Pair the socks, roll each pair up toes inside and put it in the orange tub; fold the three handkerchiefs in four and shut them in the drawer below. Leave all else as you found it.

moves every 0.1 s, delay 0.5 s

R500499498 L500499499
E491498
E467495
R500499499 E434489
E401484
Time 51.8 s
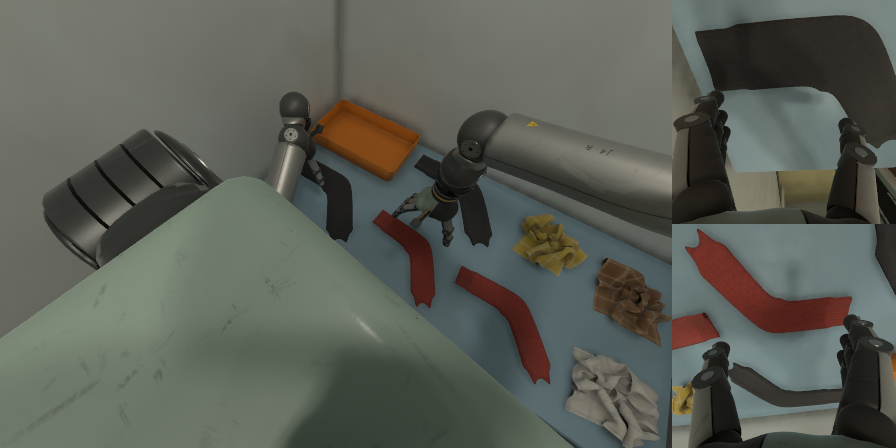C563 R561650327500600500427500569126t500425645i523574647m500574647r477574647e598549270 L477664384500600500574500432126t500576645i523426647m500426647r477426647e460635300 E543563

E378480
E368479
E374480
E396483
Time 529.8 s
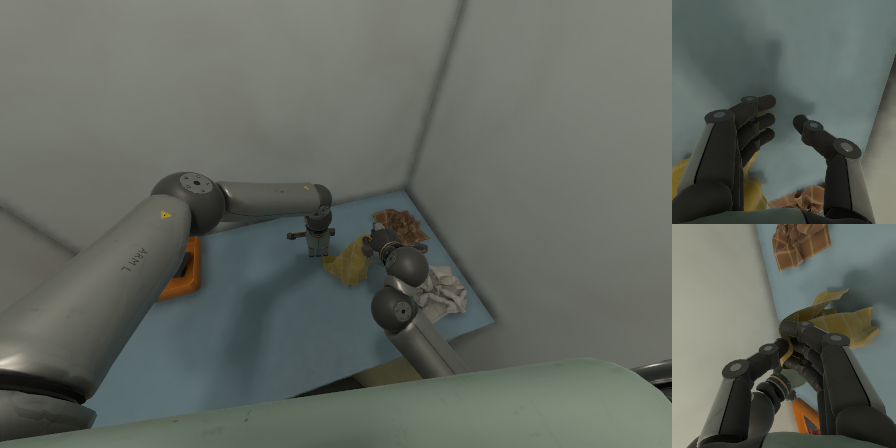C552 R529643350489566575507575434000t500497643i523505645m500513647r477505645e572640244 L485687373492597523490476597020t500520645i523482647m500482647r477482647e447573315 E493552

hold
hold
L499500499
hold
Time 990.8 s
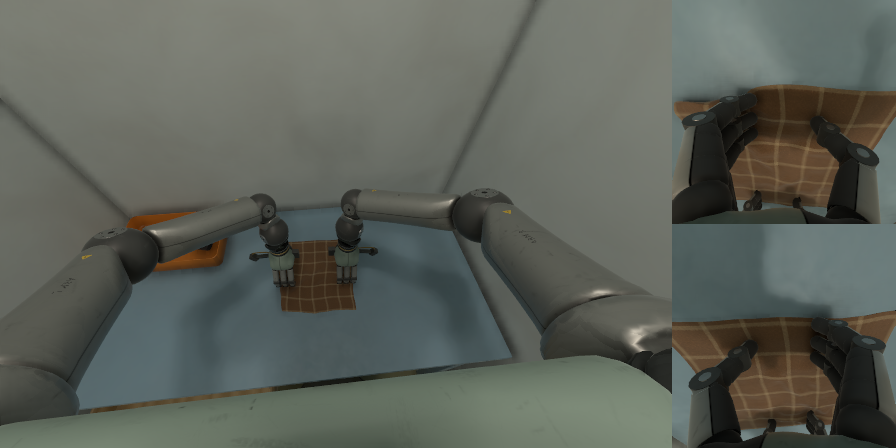C553 R510696351498600497505497400062t500460645i523539647m500539647r477539647e570589323 L460696347500600498494502600061t500540645i523461647m500461646r477461647e412593303 E494553

R501502498t500513498i500493499m500494499r500494499 Lt500487498i500506499m500506499r500506499
Rt500513498i500493499m500494499r500494499 L500502498t500486498i500507499m500506499r500506499
Rt500512499i500493500m500494500r500494500 Lt500488498i500507499m500507499r500507499
Rt500509499i500494500m500494500r500494500 Lt500491499i500507500m500506500r500506500
R500501498t500505500i500495500 Lt500495500
R500501498499500500500t500502500m500497500r500497500 L500502499m500503500r500503500
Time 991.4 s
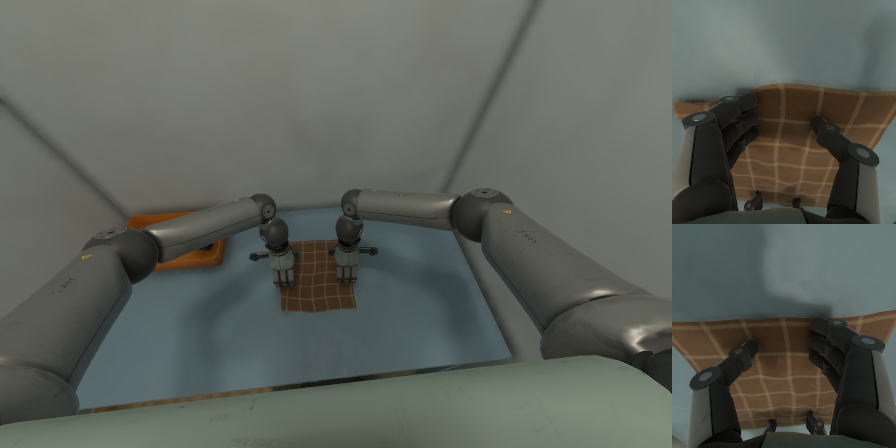C553 R510696351498600498505498400058t500461645i523538647m500537647r477537647e570589323 L460696347500600498494502600059t500539645i523462647m500463646r477463647e412593303 E494553

R500502499t500499501i500498500m500499500r500499500 Lt500500501i500503500r500502500
Rt500495502i500500501m500500501r500500501 Lm500502500r500502500
Ri500500501 Lt500502502m500501501
Rt500497502 Lt500501501i500502500m500502500r500502500
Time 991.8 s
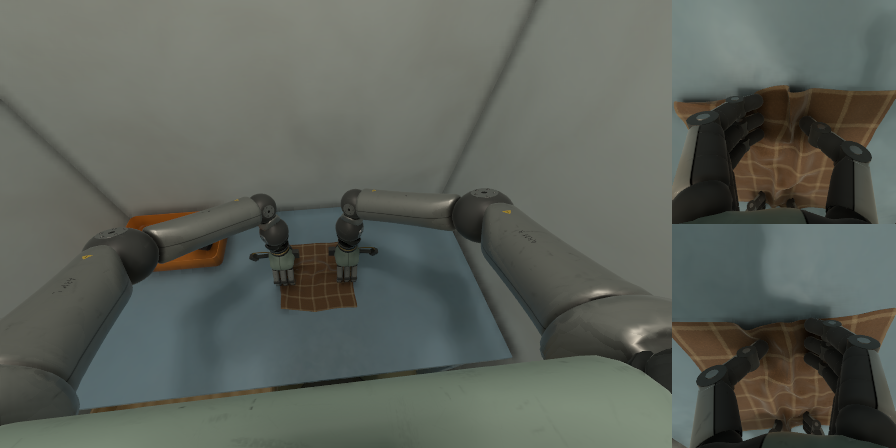C553 R511696350498600497505497400041t500472643i523531646m500531646r477531646e570589322 L460696347500600498494502600040t500527643i523468646m500469645r477469646e412593302 E494553

Lt500497500i500504500m500504500r500504500
R500502500499500500500t500502500i500498499m500497499r500497499 Lt500493498i500506499m500506499r500506499
Rt500507499i500495499m500495499r500494499 L500502498499500500500t500492498i500506499
Rt500509498i500494499m500493499r500493499 Lt500493499i500506500m500505500r500505500
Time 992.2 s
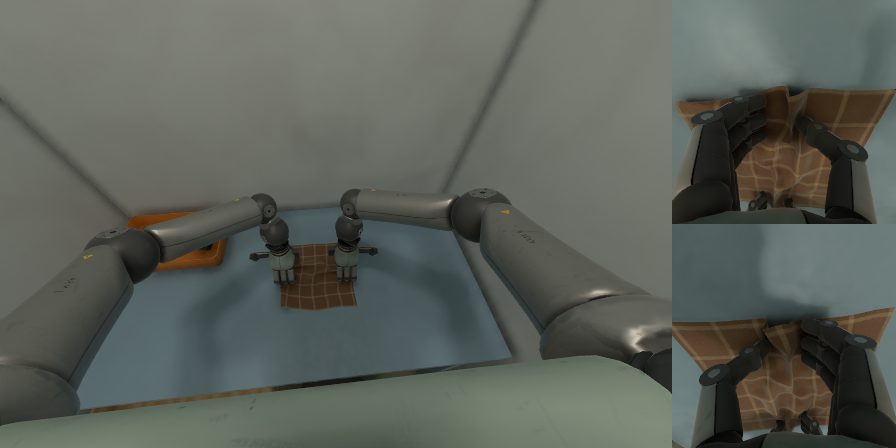C553 R511696350498600496505496400035t500475643i523528646m500528646r477528646e569590323 L460696347500600498494502600033t500523643i523472646m500473645r477473646e413593303 E494553

Ri500495499 L499502499499500500500t500495499m500504500r500504500
R501501497t500508498i500495499m500495499r500495499 Lt500496500i500504500m500504500r500504500
R501501498499500500500t500506499i500495500m500495499r500495499 Lt500496500i500504500m500504500r500504500
Rt500505499 L500501499t500496500i500504500m500504500r500504500
R500501499499500500500t500504500i500496500m500496500r500496500 L500502499500500500500i500504500m500504500
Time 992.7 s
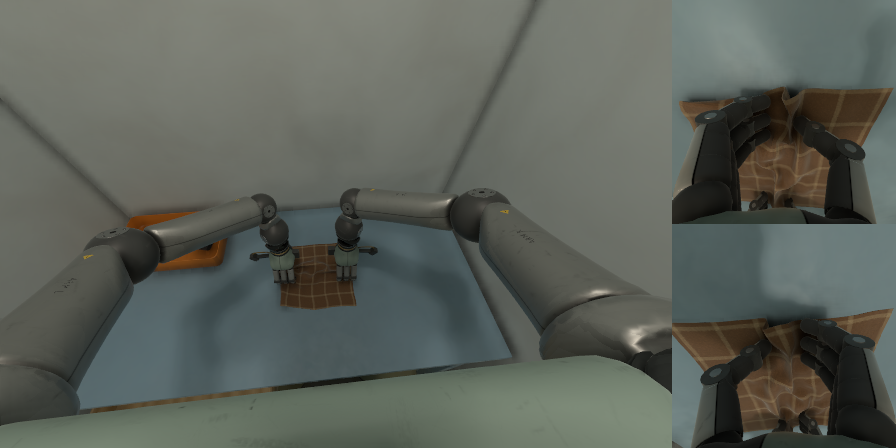C553 R510696351498600496505496400033t500476643i523527646m500527646r477527646e569589323 L460696347500600498494502600025t500520642i523476645m500477645r477477645e413593303 E494553

Rt500503500i500496500m500497500 Lt500496499i500504500m500504500r500503500
R500502500t500503500m500497500r500497500 L500502499499500500500r500503500
R501502500t500503500i500496500m500497500r500497500 Lt500497499i500503500m500503500r500503500
R501502500499500500500t500503500m500497500r500497500 Lt500497500i500503500m500503500r500503500
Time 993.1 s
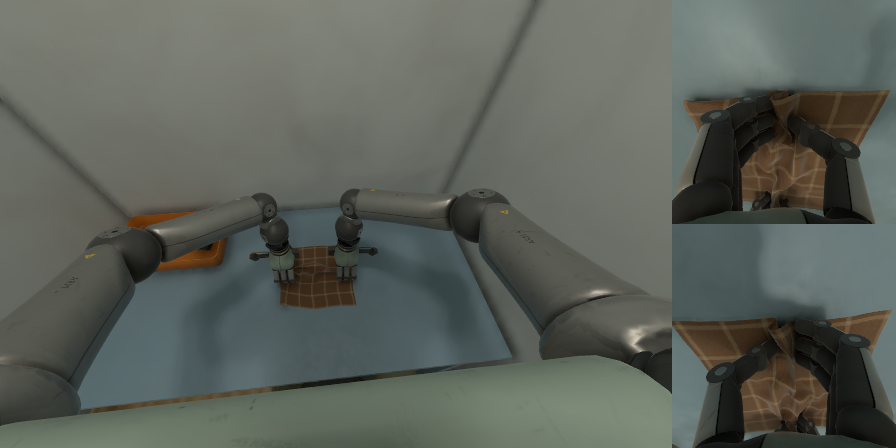C553 R511696350498600495505495400017t500485641i523520645m500520645r477520645e568590323 L460696347500600496494504600014t500514642i523481645m500482645r477482645e413593303 E494553

Rt500503500i500497501m500497500r500497500
Rt500503500i500497501m500497500 Lt500497500i500502500m500502500r500502500
Rt500503499i500497500m500497500r500497499 L500502500499500500500i500502500m500503500r500503500
R501502499499500501500t500503499i500497500m500497500 Lt500497499i500502500
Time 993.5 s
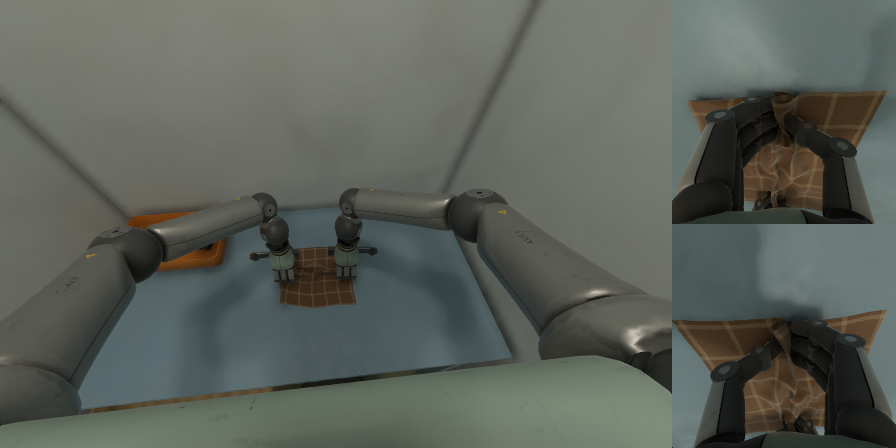C553 R510697350499600494505494400009t500489641i523517644m500516645r477516645e568590323 L460696347500600495494505600006t500510641i523486645m500486645r477485645e414593303 E494553

Rt500503499i500497500r500497499 Li500502500
R500502500r500498500 Lt500497499i500502500m500503500r500502500
Li500502500
Rt500503499m500497499r500498500 Lt500497499m500504500
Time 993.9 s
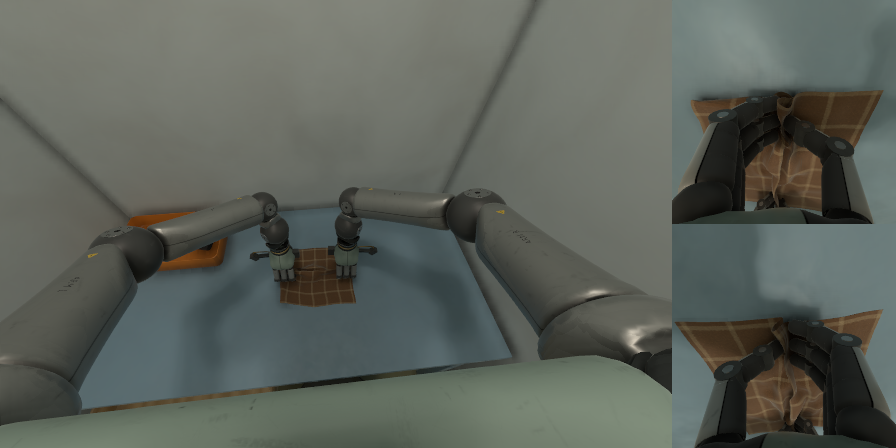C553 R511697350499600493505493400003t500492641i523514644m500513645r477513645e567590323 L460696347500600495494505600002t500508641i523488644m500488645r477488645e414593304 E494553

Lr500502500
Ri500498500 Lt500497499i500501500
Lt500496499
Rm500496500 Li500502500m500504499
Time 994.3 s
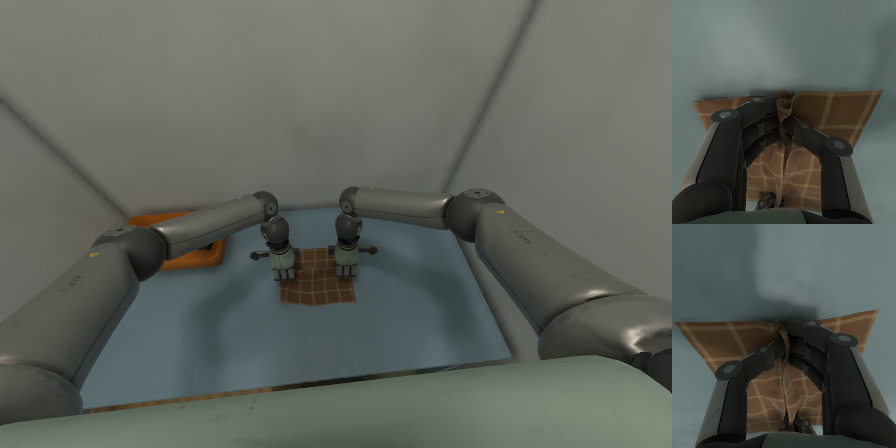C553 R510697350498600491505492400001t500493641i523511644m500512645r477510645e567590323 L460696347500600493494507600001t500507641i523490644m500488645r477491645e415593304 E494553

hold
Rt500504499 Lm500505499r500501500
Lt500496499r500502500
Rm500496499r500498500
Li500501500
Ri500498500 L500502499t500495498m500506499r500502499
R501499499501500500500m500495499 L500499499500501500500i500501500
R501495499502501500500t500504498 L499495499501501499500i500501500
R500488499503501500500t500505498 L499488499503501499500
R500482498504500500500i500499500r500498499 L500482499504501500500i500501500m500507498r500502500
R500479498505500500500m500494498 L500479498505501500500t500495498
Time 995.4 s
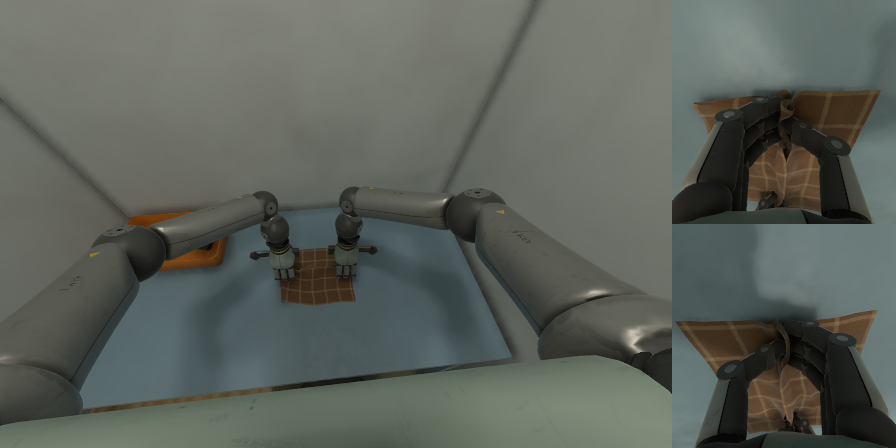C553 R510697350498600491505492400001t500494642i523509644m500512645r477509645e567590323 L460696347500600494494506600000t500506642i523493644m500488645r477493645e415593304 E494553

R501478497506501500500 L500478498506500500500i500501500
R502478498507502500500i500499500r500499500 L500478499506501500500
R503479499507503500500 L502478501506503500500t500494498i500502500e491488501
R505479498506504500500 L504478504507504500500e493482504
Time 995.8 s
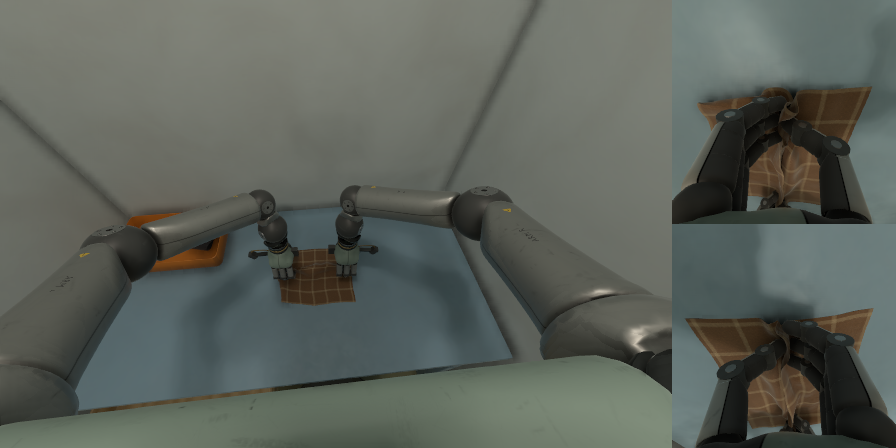C553 R511693350498600495504495400000t500494642i523508644m500512646r477508645e569589322 L460693346501600496496504600000t500505642i523494645m500488646r477494644e412592302 E494553

R507479498506505500500t500505498 L506479507507505500500m500508498r500501500e496483505
R508481498507505500500 L508481508507505500500
R509484498506505500500e509490501 L509484509506505500500t500494497i500502499m500509497
R509487498505507499500e505485504 L509487510506506500500t500493497r500502499
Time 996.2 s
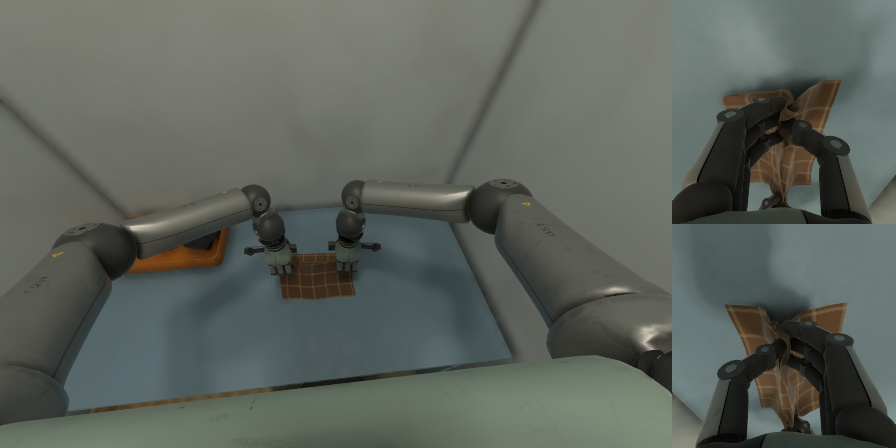C553 R511684350498600504502504400000t500494642i523507644m500512646r477507644e575585323 L460683347501600505498495600000t500505642i523494645m500489647r477495645e406589301 E494553

R509490499505508499500e501483505 L510489511505508499500
R510492499505508499500e500484504 L511491512504509499500
R511491499504509499500e501486503 L513492513505509499500r500501500
R511493499504509499500e500491502 L515493513505508499500
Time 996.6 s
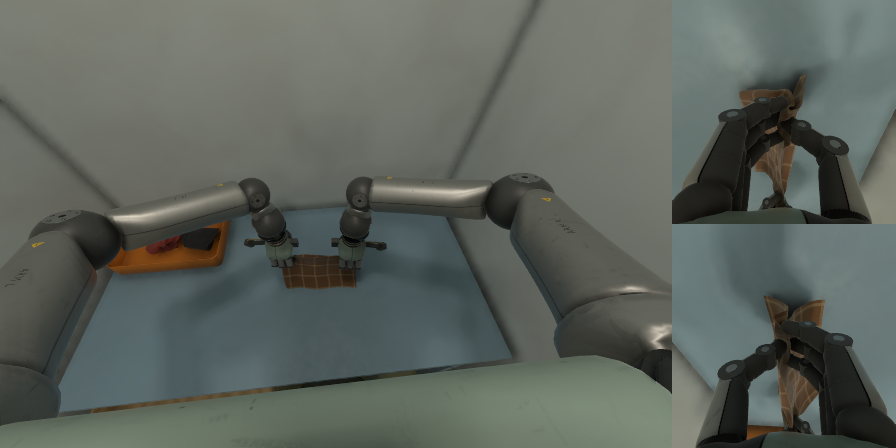C553 R513676350498599513496513401000t500494642i523507644m500512646r477506644e581581323 L462676350501599514504486599000t500505643i523495645m500488647r477495645e403582303 E494553

R512494500504508498500e499488503 L515493514505508498500
R512494500504508498500e500488503 L515493515505508498500
R511494500505509499500e499490502 L515494515505508499500e509503504
R511496499505509499500e497488503 L516495514504509499500
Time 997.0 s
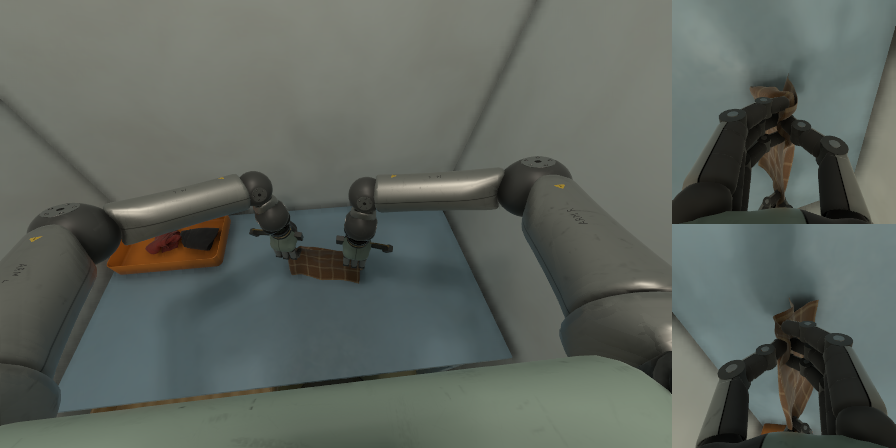C553 R517672350501598521485521403000t500494642i523507644m500512646r477506644e584574325 L467671356504598521515479597000t500505643i523496644m500488647r477497644e404580304 E494553

R511496500504508498500e494486504 L515497514504509499500
R510496501503508498500e493487504 L515497514504508499500
R509497500503509498500e492493503 L515497512504508498500
R509498500503509498500e493494503 L515497513503508498500
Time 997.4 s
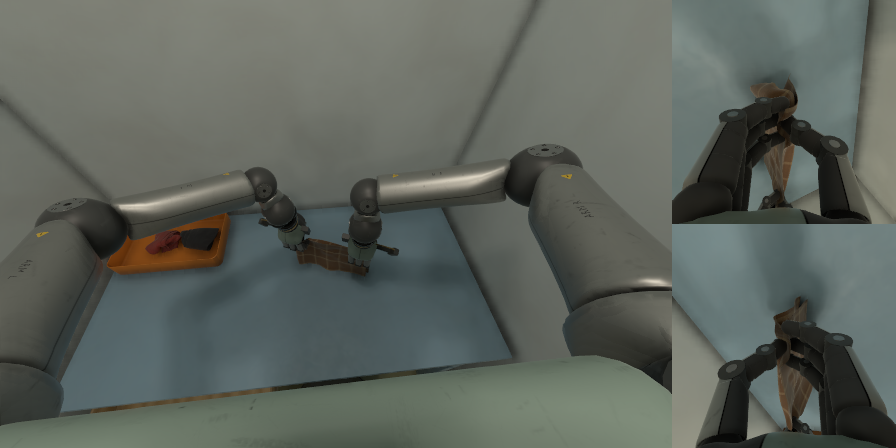C553 R522669350506596527473527408000t500494642i523507644m500512646r477506644e584569326 L473668362509596527526471592000t500505643i523496644m500488647r477497644e406579306 E494553

R509498501503508498500e494493503 L515497513503508498500
R509497501503508498500e492492503 L516497513503508498500
R508498501503508498500e492494503 L516498512503508498500
R508498501503508498500e492494503 L517498512503508498500
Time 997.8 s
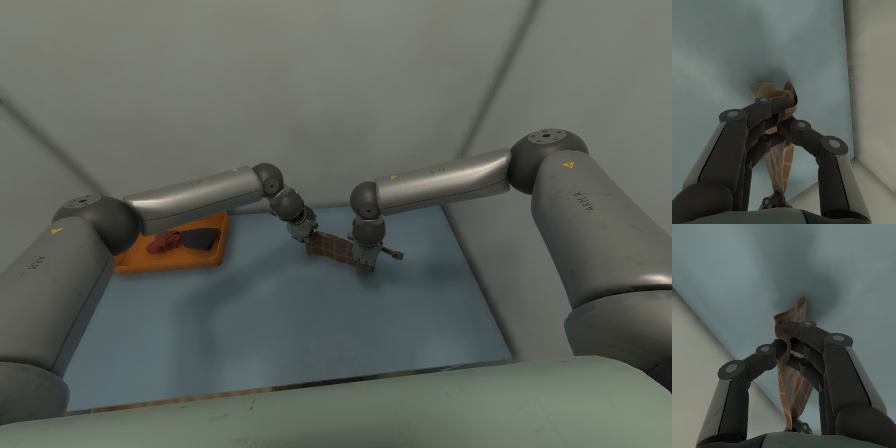C553 R528667351513594532461534415000t500494642i523507644m500512646r477506644e582563327 L481667370515594532539465585000t500505643i523497644m500488647r477497644e410579307 E494553

R508498501502509498500t500505498e493495503 L516498513503508498500
R508499501502508498500e491496502 L515498511503508498500
R506499501502507499500e492494502 L513498509503507499500
R505499500502505499500i500499500m500493498r500499500e492496501 L510499507502505499500
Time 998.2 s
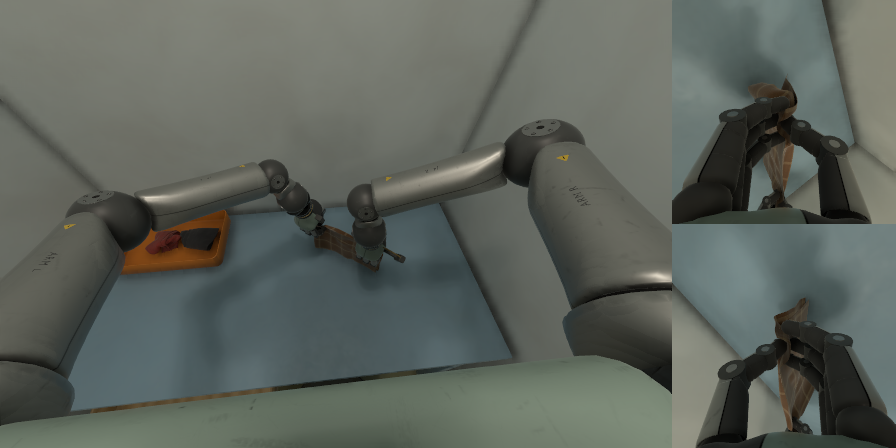C553 R532666352519592534451539422000t500494642i523507644m500512646r477506644e579560328 L488666376522592533548460578000t500505643i523497644m500488647r477497644e414579309 E494553

R503499500502503499500 L507499505501503499500
R502499499501502499500 L504499502501502499500
Rt500506498
hold
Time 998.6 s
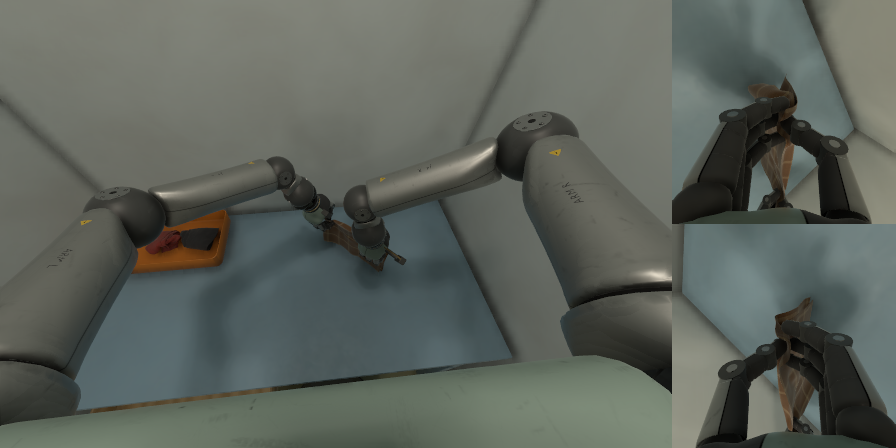C553 R535666352525590534444543429000t500495642i523507644m500512646r477506644e576558329 L494666381527590534555456571000t500505643i523497644m500488647r477497644e419578311 E494553

Rr500499500
Rt500506497i500499500m500492498 L500499499
Rr500498500
hold
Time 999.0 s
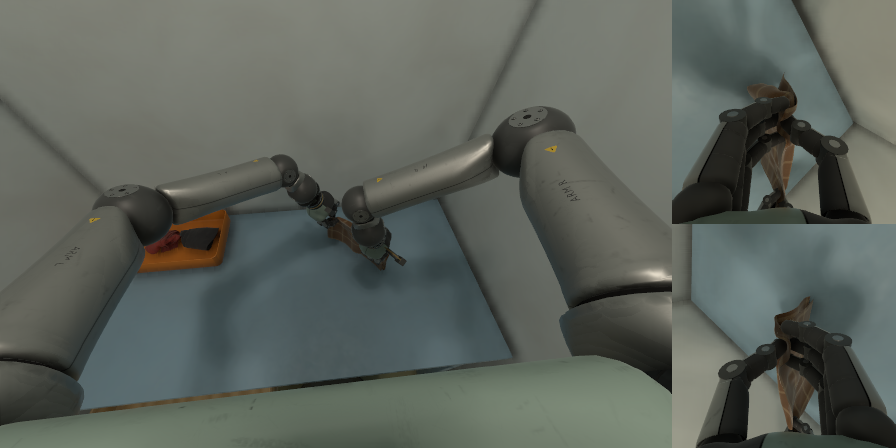C553 R537666353528589535441545433000t500494642i523506644m500512646r477506645e573556329 L498665384531589534559454567000t500505643i523497644m500488647r477497644e422578312 E494553

R500499499t500507497i500499500m500491497
hold
Ri500499500
hold
Ri500499500
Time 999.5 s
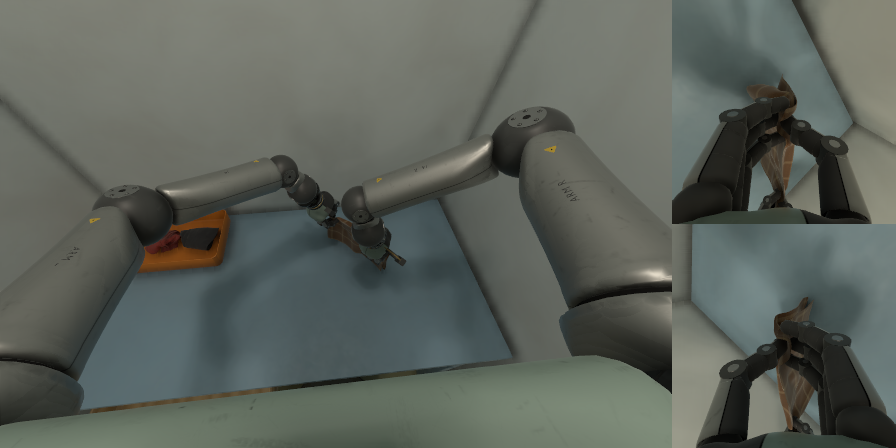C553 R537666353528589535441545433000t500495643i523506644m500513647r477506645e573556329 L498665384531589534559454567000t500505643i523497644m500488647r477497644e422578312 E494553

Rr500498499
hold
hold
hold
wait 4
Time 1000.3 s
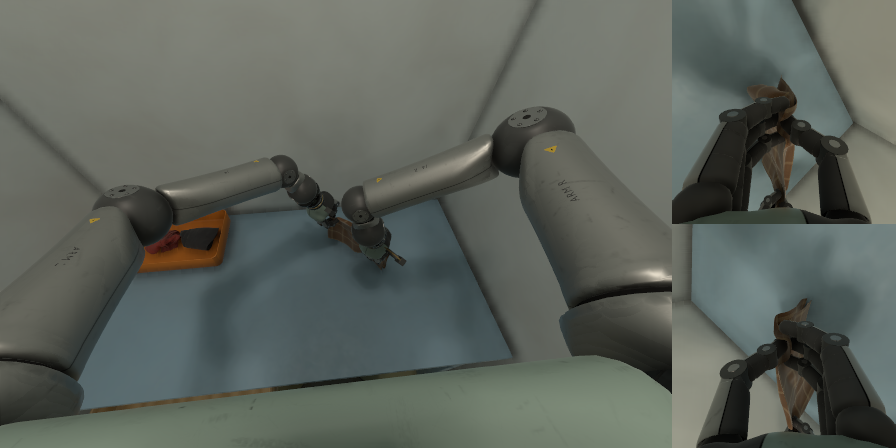C553 R537666353528589535441545433000t500495643i523504645m500513647r477504645e573556329 L498665384531589534559454567000t500505643i523497644m500488647r477497644e422578312 E494553

hold
hold
hold
hold
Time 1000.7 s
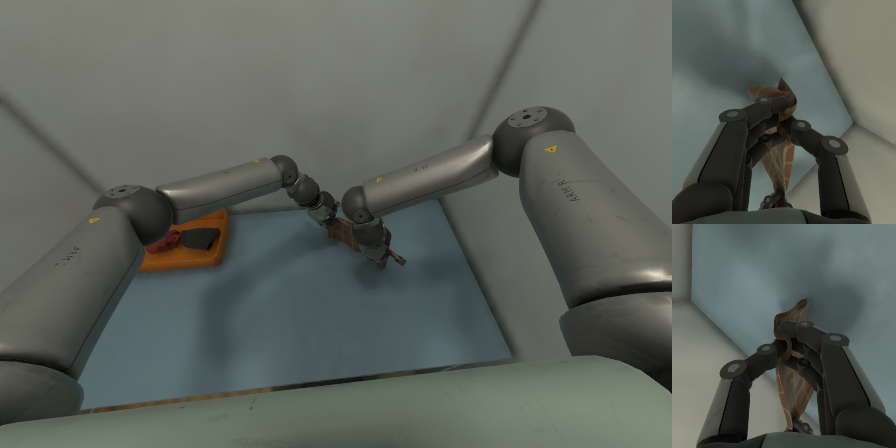C553 R537666353528589535441545433000t500495643i523504645m500513647r477504645e573556329 L498665384531589534559454567000t500505643i523497644m500488647r477497644e422578312 E494553

R500503499 L499503499
R499507498501500500500 L499507498501500500500
R498511498502501499500 L499510497502500499500
R497513497502501498500 L498512496502500499500
R494513493502500498500 L495513493502500498500
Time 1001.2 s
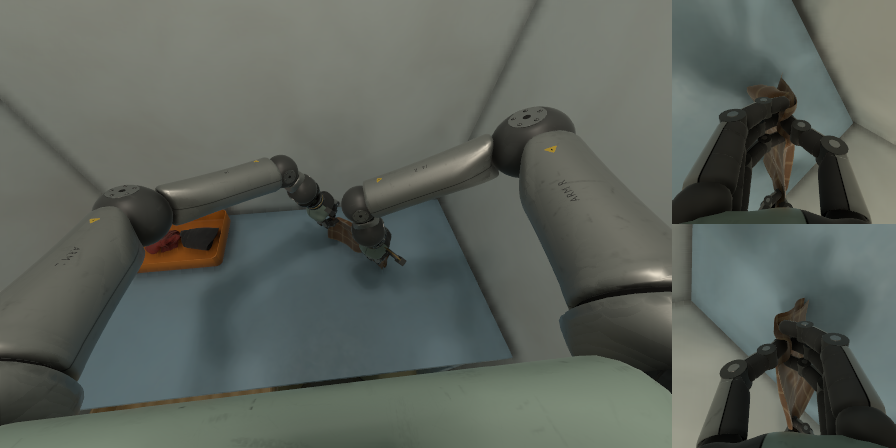C553 R537666353528589535441545433000t500495643i523504645m500513647r477504645e573556329 L498665384531589534559454567000t500505643i523497644m500488647r477497644e422578312 E494553

R492512490 L492512490502500498500
R490510487502500499500 L489511487502500499500
R489510486502500498500e475507500 L488510486502500499500
R489510486502500498500e470502500 L489510487502500498500
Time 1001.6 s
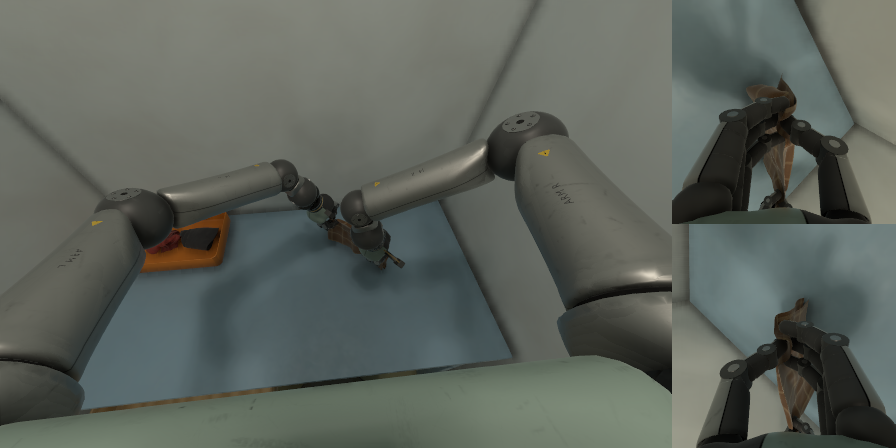C553 R536669353529589536440546434000t500495643i523504645m500513647r477504645e572559329 L498668384531588535558453566000t500505643i523497644m500488647r477497644e422580311 E494553

R489509487502500498500e475505499 L489510487502500498500
R490510487502500498500e481511498 L489510486502500498500
R490510487e480513496 L489509487502500498500
R490509487502500499500e476507496 L490509487502500498500
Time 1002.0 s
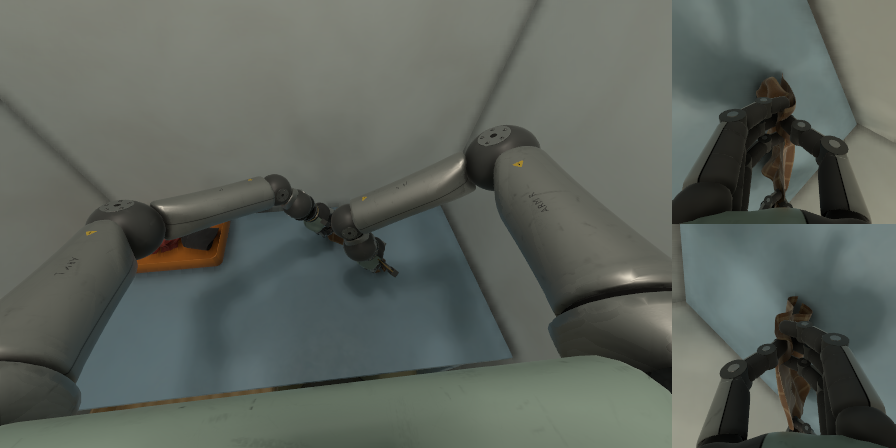C553 R533674349531587538441549435000t500495643i523504645m500513647r477504644e566564329 L495674380533587538557450565000t500505643i523497644m500488647r477497644e417584308 E494553

R490509487502500498500e471505495 L490508488502500498500
R489509486502500498500e473507494 L490509487502500498500
R490508487502500498500 L489509487502500498500
R490508487503500498500 L489509486503500498500
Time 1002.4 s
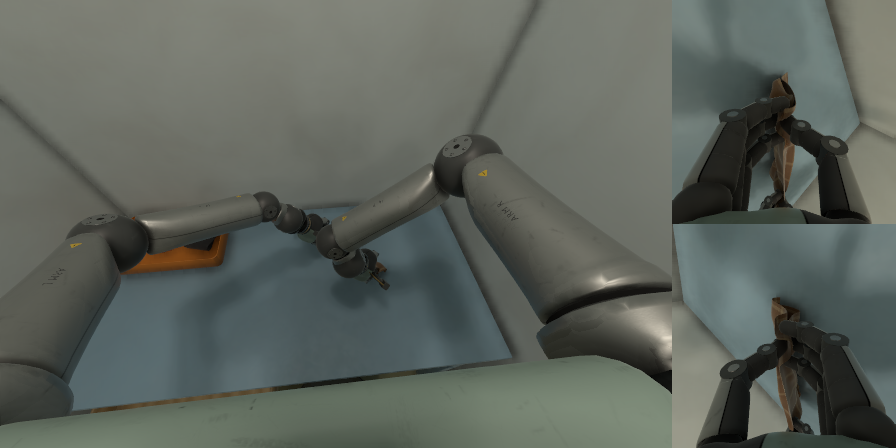C553 R529680344533585541443553437000t500495643i523504645m500513647r477504644e554568329 L490679375535584540556446563000t500505643i523497644m500488647r477497644e409587304 E494553

R490509486503500498500 L490509486503500498500
R490509487502500498500 L490508487503500498500
R489509486502500498500 L489509487502500498500
R490508486502500498500 L489508487502500498500
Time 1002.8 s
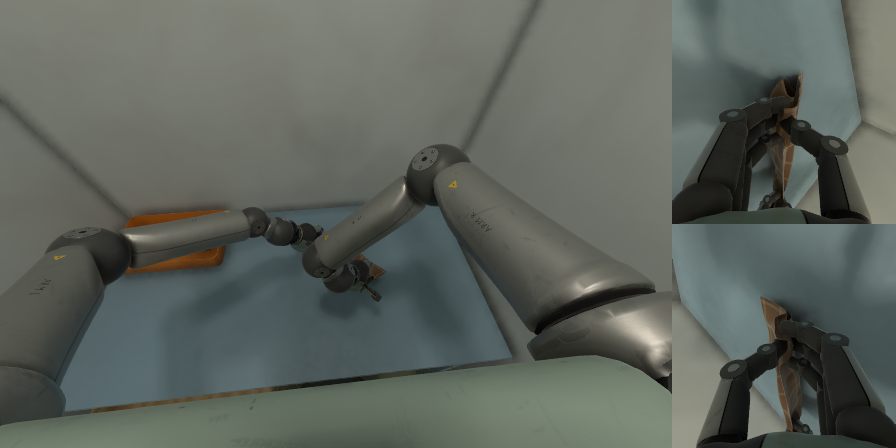C553 R524684339535583543444556438000t500495643i523504645m500513647r477504644e543570327 L486683370538582543554443562000t500505643i523497644m500488647r477497644e403590299 E494553

R490508486502500499500e481510489 L489508487
R490507487502500499500e478506488 L490507486502500499500
R489506487502500499500e477505487 L490506487
R491505487e480505488 L491505487501500499500
